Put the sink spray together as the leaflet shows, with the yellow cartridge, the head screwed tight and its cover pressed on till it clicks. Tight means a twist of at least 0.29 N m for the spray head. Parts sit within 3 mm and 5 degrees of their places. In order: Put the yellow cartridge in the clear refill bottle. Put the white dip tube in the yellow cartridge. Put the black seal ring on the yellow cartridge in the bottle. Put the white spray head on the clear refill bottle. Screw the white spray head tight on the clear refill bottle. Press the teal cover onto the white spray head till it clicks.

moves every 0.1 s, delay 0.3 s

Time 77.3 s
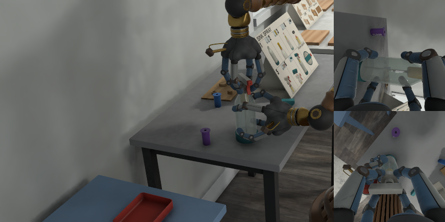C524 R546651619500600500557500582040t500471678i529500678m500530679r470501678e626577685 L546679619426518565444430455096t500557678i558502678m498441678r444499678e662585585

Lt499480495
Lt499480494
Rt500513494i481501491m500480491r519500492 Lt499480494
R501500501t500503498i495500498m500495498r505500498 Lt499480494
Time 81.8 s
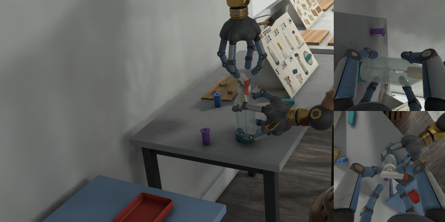C524 R546636619500600500453500411064t500458679i542500679m500542679r458500679e616574696 L546679619426518564444430455096t500557678i558502678m498441678r444499678e662585585

R501499501500449500500 Lt499480494
R501499501500454500500 Lt499480495
R501499501500465500500 Lt499480495
R501502501500477500500 Lt499480495
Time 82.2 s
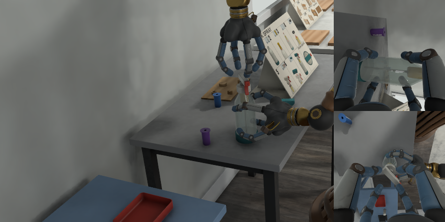C524 R546635619499600500529500404064t500458679i542500679m500542679r458500679e611573700 L545679619426518564444430455096t500557678i558502678m498441678r444499678e662585585

R501506501500489500500 Lt499480494
R501512501 Lt499480494
R501520501 Lt499480494
R501525501500501500500 Lt499480495
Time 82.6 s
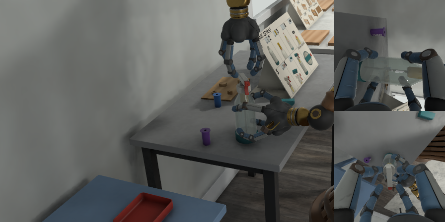C524 R546636619499600500575500434064t500458679i542500679m500542679r458500679e608571703 L546679619426518564444430455096t500557678i558502678m498441678r444499678e662585585

R501524500 Lt499480495
R501519501 Lt499480495
R501512501 Lt499480494
R501506501 Lt499480494
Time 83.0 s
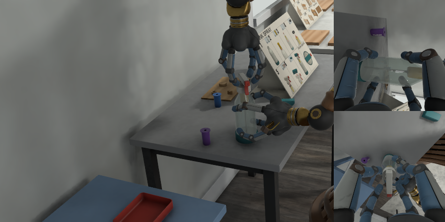C524 R546645619500600500577500436064t500458679i542500679m500542679r458500679e609571702 L546679619426518564444430455096t500557678i558502678m498441678r444499678e662585586

R501502501 Lt499480494
Lt499480495
Lt499480495
Lt499480495
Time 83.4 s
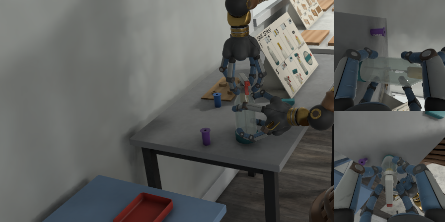C524 R546651619500600500577500436064t500458679i542500679m500542679r458500679e609572701 L546679619426518564444430455096t500557678i558502678m498441678r444499678e662585585

Rt500504500i495500500m500495500r504500500 Lt499480494
Rt500505500m500494500r505500500 Lt499480494
Rt500505500i495500500m500494500 Lt499480494
Rt500505500i495500500m500494500r505500500 Lt499480495
Rt500505500i495500500m500494500r505500500 Lt499480495
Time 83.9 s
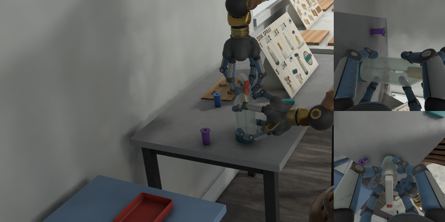C524 R546651619500600500577500436060t500460679i540500679m500540679r460500679e609572701 L546679619426518564444430455096t500557678i558502678m498441678r444499678e662585585

Rt500505500i495500500m500494500r505500500 Lt499480495
Rt500505500i494500500m500494500r505500500 Lt499480494
Rt500505500i495500500m500499499r505500500 Lt499480494
R501499501t500499500i494500500r501500500 Lt499480494
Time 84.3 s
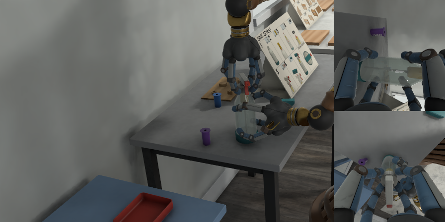C524 R546651619500600500577500436046t500467679i534500679m500533679r466500679e609572701 L546679619426518564444430455096t500557678i558502678m498441678r444499678e662585585

Rt500506497i491500496m500488495r509500496 Lt499480495
Rt500514493i481500490m500477490r520499490 Lt499480495
Rt500521489i472500483m500468483r530499483 Lt499480495
R501499501500508500500r529500484 Lt499480494r527517490
R501499501500528500500m500470484 Lt499480494
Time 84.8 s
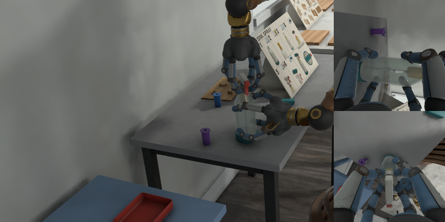C524 R546651619500600500577500436042t500469679i530500679m500531679r469500679e609572701 L545679619426518564444430455096t500557678i558502678m498441678r444499678e662585585

R501499501500544500500 Lt499480494
R501499501500550500500 Lt499480495
R501499501500550501500 Lt499480495
R501499501500550501500e506502494 Lt499480495
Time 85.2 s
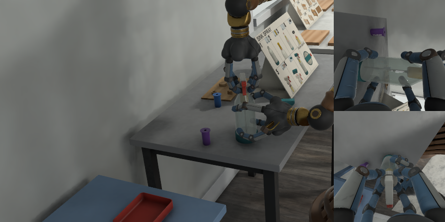C524 R546651619500600500555500417040t500470678i529500679m501529679r470500678e611572700 L545679619426518564444430455096t500557678i558502678m498441678r444499678e662585585

R501499501500550500500 Lt499480494
R501499501500550500500 Lt499480494
R501499501500550500500 Lt499480494
R501499501500549501500 Lt499480495
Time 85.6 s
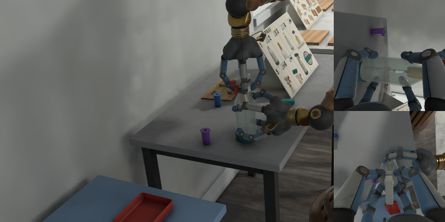C524 R546651619500600500481500402040t500470678i529500679m501529679r470501678e615574697 L546679619426518565444430455096t500557678i558502678m498441678r444499678e662585585

R501500501500549501500 Lt499481495
R501500501500548500500i472501484m498471484 Lt499480495
R501500502500548500500 Lt499480495
R501500502500548500500 Lt499480495
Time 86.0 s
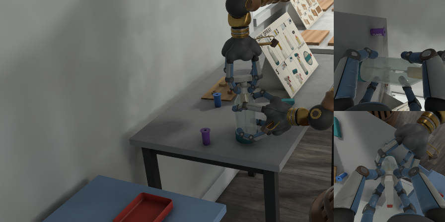C524 R546651619500600500418500442040t500470678i529500679m501529679r470501678e618575694 L546679619426518565444430455096t500557678i558502678m498441678r444499678e662585585

R501500502500548500500 Lt499480494
R501500501500548500500 Lt499480494
R501500501500547501500 Lt499480494
R502500502500547501500 Lt499480495
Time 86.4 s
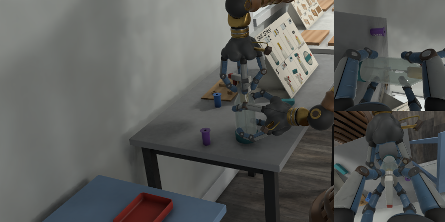C524 R546652619500600500401500513040t500470678i529500679m500529679r470500678e621576691 L546679619426518565444430455096t500557678i558502678m498441678r444499678e662585585

R502500502500548500500 Lt499480495
R501500501500548500500e500500498 Lt499480494
R501500501500548500500 Lt499481495
R502500501500548500500 Lt499480495
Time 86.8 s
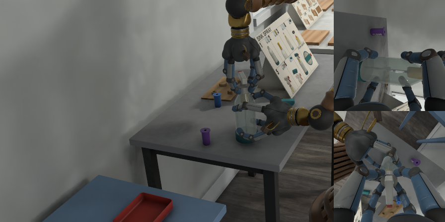C524 R546652619500600500435500576040t500470678i529500679m500529679r470500678e623577689 L546679619426518565444430455096t500557678i558502678m498441678r444499678e662585585

R502500501500540501500 Lt499480495
R501500501500530501500i472502484m496471485r528497485 Lt499480495
R501500501500518500500i471504483r527495485 Lt499480495i473482491
R500500501500508500500i470506483m491471485r526494486 Lt499480494
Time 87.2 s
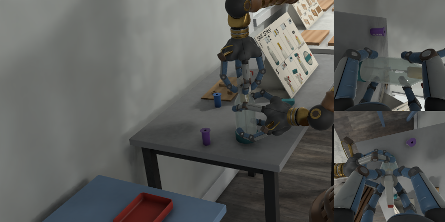C524 R546652619500600500502500600040t500470678i529498679m502529679r470502678e624577687 L546679619426518565444430455096t500557678i558502678m498441678r444499678e662586585

Lt499480494r526517491
Ri470508483m489471485r525492486 Lt499480494
Rt500518491i473504485m494473486r523496488 Lt499482495i474488492m512527492r525511492
Rt500508496i487503494m496488495r511496495 Lt499492498i489493498m507512498r511504498
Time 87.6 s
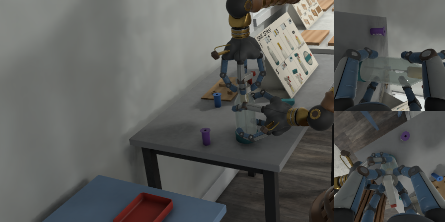C524 R546652619500600500524500597039t500470678i530497679m505529679r472504678e625577687 L546679619427518566444430456096t500557678i558502678m498441678r444499678e662585585

Rt500499500i500499500m501500500r500501500 Lt500501500i500499500m500500501r500500501
Rt500499500i501500500m500501500r499500500 Li501499500m500499500r499500500
Rt500499500i501501500m499502500r498500500 Lt500501500i502499500m501498500r499501500
Rt500498500i502501500m499502500r498499500 Lt500502500i502498500m501498500r499501500
R501499501t500497500i503501500m499503500r497499500 Lt500504500i504498500m502496500r497501500
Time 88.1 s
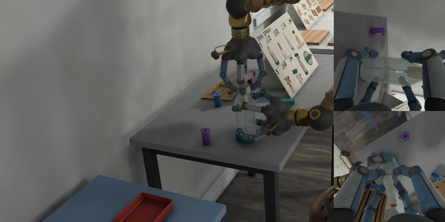C524 R546652619500600501524500597041t500469678i532496679m506530679r471504678e625577687 L546679619427518566443430456098t500559679i558504679m497441678r443498678e662585585

Rt500490500i509502500m497510500r489497500 Lt500510500i511497500m503489500r488502500
Ri508503500m496509500r490497500 Lt500513500i516497500m503483500r482503500
Rt500494500m496507500 Li511498500m502488500r486502500
Rt500499500m497503500r497498501 Lt500505500i505499500m501496500r494501500
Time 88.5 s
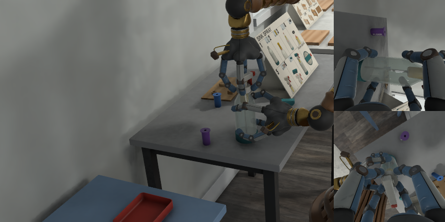C524 R546652619500600501525500597047t500466679i534497679m506533679r468504678e625577687 L546679619426517565444430455103t500561679i561503679m497438678r441498679e662586585

Lt500501500
Rr500499500 Lr501500500
R501498501
R501496501
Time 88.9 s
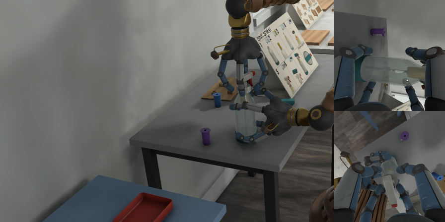C524 R546652619500600501525500597064t500458679i541499679m500542679r458500679e625577687 L546679619426517565444430455129t500574679i574500679m500425678r425500679e662586585

R501490501
R501484501
R501477501 L503498499
R501472501 L506497497
R501470501 L512496492
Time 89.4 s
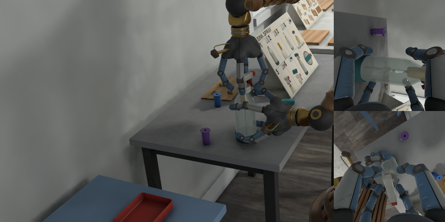C524 R546650619500600500525500597064t500458679i542499679m500542679r459500679e625577687 L546679619426517565444430455129t500574679i574500679m500425678r426500679e662586585

R501472501 L517495488
R501479501 L521494484
R501486501 L524493482
R501492501 L524493483
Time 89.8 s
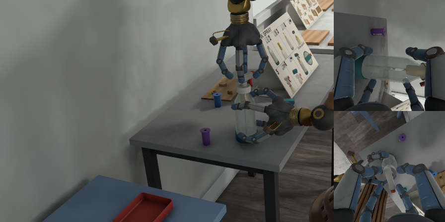C524 R546638619499600500525500597064t500458679i542499679m500542679r459500679e625577687 L548678617426517565444430455129t500574679i574500679m500425678r426500679e666586585

L521493484
L515495488
L510497493
L505498497
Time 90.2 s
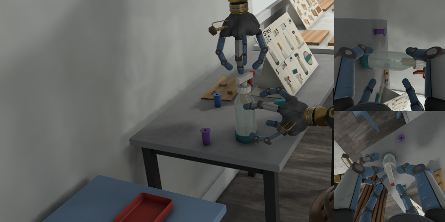C524 R546632619500600500525500597064t500458679i542499679m500542679r459500679e624577686 L558676609426518564444430455129t500574679i574500679m500425678r426500679e676586585

L503498500
hold
hold
R506499508500497500500t500501500i498501500m500499500 L501500501
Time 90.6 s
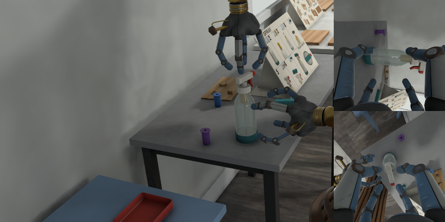C524 R546632619500600501525500597064t500458679i542499679m500542679r459500679e624577686 L562674604426517564444430455129t500574679i574500679m500425678r426500679e680585585

R511499516500494500500t500505500i494501500m500495500r504500500
R519499526500490500500
R526498535501487499500t500504500m500495500r504500500
R531500541501485499500t500502499i496500498m500497498r503500499
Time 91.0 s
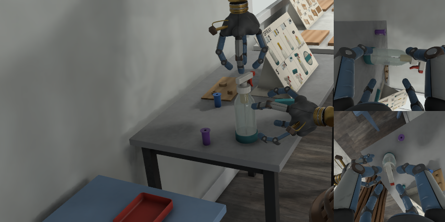C524 R547632620500600501523499597064t500459679i541500679m500542679r459500679e625577687 L562674604426517565444430455129t500574679i574500679m500425678r426500679e680585585

R533503543502483499500t500506498i491500496m500491497r508500497
R532511542502483499500t500501500i499500500m500499500r501500500
R530519540502485499500t500503499i496500499m500496499r504500499
R528527537502486499500t500497501i505500502m500504502r498500502
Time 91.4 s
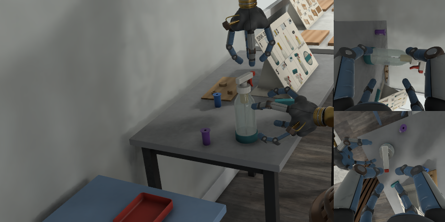C524 R557631634500600501504499600053t500464679i536500679m500536679r463500678e638582695 L562674604426517565444430455129t500574679i574500679m500425678r426500679e680585585

R526532535502486499500t500498501
R526534535502487499500
R526534535502487499500
R526534535501487499500r499500500
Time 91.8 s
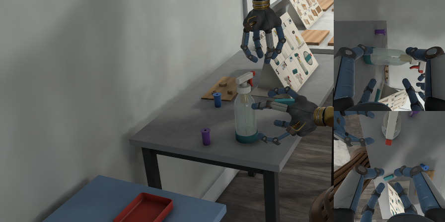C524 R571639651501600503480498598047t500467678i532500677m500533677r467500677e658586703 L562674604426517565445430455129t500574679i574500679m500425678r426500679e680585585

R526534534501487500500
R525532533501487500500
R523529529501488500500
R517521522501492500500
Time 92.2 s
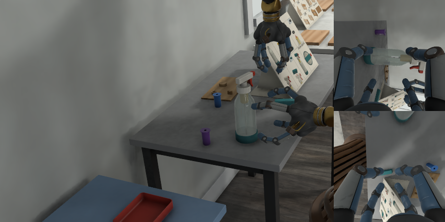C524 R582655666502600505460497592052t500464679i536500679m500536679r465500679e674585709 L562674604426517565444430455129t500574679i574500679m500425678r426500679e680585585

R511513514501495500500
R505506506
R502502502
hold
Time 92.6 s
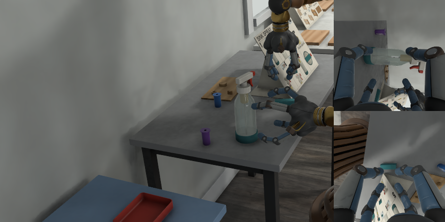C524 R592667678502600506445496584052t500464679i536500679m500536679r464500679e686583713 L562674604426517565444430455129t500574679i574500679m500425678r426500679e680585585

hold
hold
hold
hold
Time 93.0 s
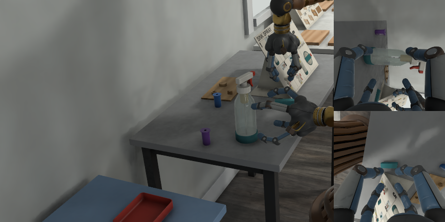C524 R593669680502600507444495582052t500464679i536500679m500536679r464500679e688583713 L562674604426517565444430455129t500574679i574500679m500425678r426500679e680585585

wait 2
R501506500
R501514501
R501525502
R501534502500501500500
R501539502
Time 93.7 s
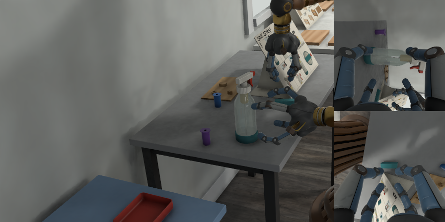C524 R593670680502600507444495582052t500464679i536500679m500536679r464500679e687583713 L562674604426517565444430455129t500574679i574500679m500425678r426500679e680585585

R501538503500501501500
R501533503
R501526502
R501517501
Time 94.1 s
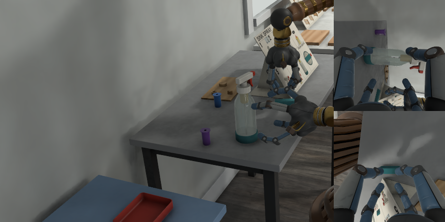C524 R593684680502600507444495583052t500464679i536500679m500536679r464500679e684584712 L562674604426517564444430455129t500574679i574500679m500425678r426500679e680585585

R502509501
R501503501
hold
hold
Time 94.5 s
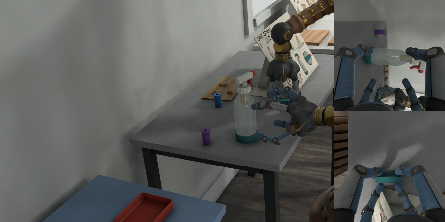C524 R593697681502600507445495583052t500464679i536500679m500536679r464500679e680584711 L562674604426517565444430455129t500574679i574500679m500425678r426500679e680585585

hold
Rt500505500i495500500m500495500r505500500
hold
Rt500505500i495500500m500494500r505500500
Rt500505500i495500500m500494500r505500500
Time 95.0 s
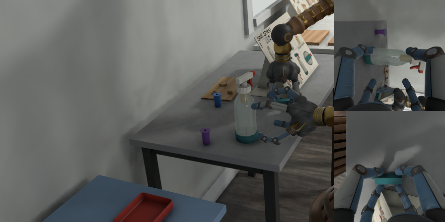C524 R593698681501600507445495583052t500464679i536500679m500536679r464500679e680584711 L562674604426517565444430455129t500574679i574500679m500425678r426500679e680585585

Rt500505500i495500500m500494500r505500500
Rt500501500i499500500m500498500r501500500
Rt500503498i495500497m500494497r505500497
Rt500506496i491500495m500490494r509499495
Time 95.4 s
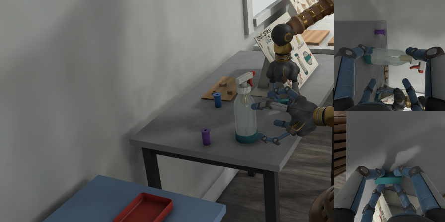C524 R593698681501600507445495583040t500471679i530500679m500530680r469500679e680584711 L562674604426517565444430455129t500574679i574500679m500425678r426500679e680585585

hold
Ri493502497m502493497r507498497
R501498500i494504498
R501495500m503494498r506497498
R501488500r506496497
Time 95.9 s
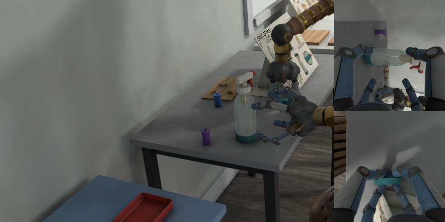C524 R593698681501600507445495583034t500473678i527498677m498526678r472502678e680584711 L562674604426517565444430455129t500574679i574500679m500425678r426500679e680585585

R500480499500499500500
R497471495501497500500
R493464488501495500500i494504497m504493497r506495497
R489460481502493500500
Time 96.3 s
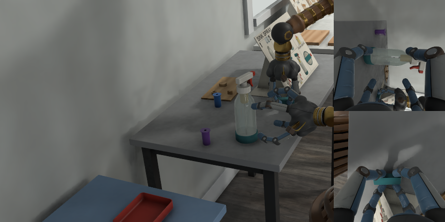C524 R593695681501600507445495583035t500473678i527498678m498527678r472502678e682584711 L562674604426517565444430455129t500574679i574500679m500425678r426500679e680585585

R486459475503490501500
R483458471504489501500
R483458469504488500500i494505497m505494497r506494498
R483458469503488501500
